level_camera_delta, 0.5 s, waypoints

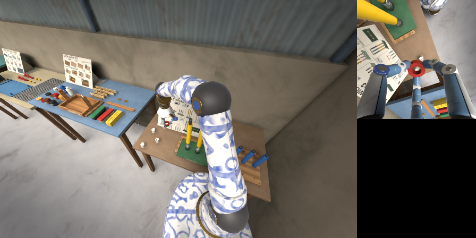R -76 586 485, 0 100 1, -98 0 -22, 30, tips 0 -23 146, 20 11 146, -20 12 146. Base. Camera 918, 0 75 66, 100 0 0

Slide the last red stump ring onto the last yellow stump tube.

R550390500499501499486t500521489i473484483m526484483 B500500500
